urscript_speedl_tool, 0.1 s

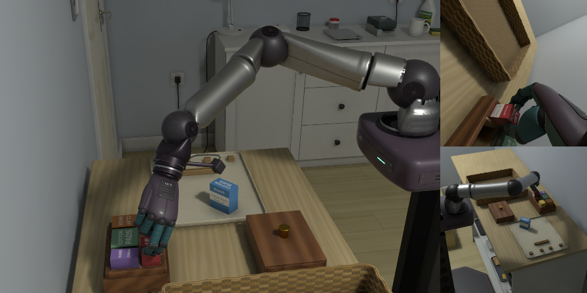R -137 622 816, -42 91 -4, 15 3 -99, 27, tips 15 26 124, 23 68 125, 6 68 125, -10 42 56, -22 41 51. Base. Camera 725, 0 45 90, 100 0 0

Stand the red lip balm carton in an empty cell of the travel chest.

speedl(in_tool([0.010, -0.001, 0.021, 0.00, 0.00, 0.00]), a=5)
rq_move(223)
set_thumb([0.000, 0.000, 0.000])
set_index([0.000, 0.000, 0.000])
set_middle([0.000, 0.000, 0.000])
set_ring([0.000, 0.000, 0.000])
set_little([0.000, 0.000, 0.000])
set_base([0.000, 0.000, 0.00])
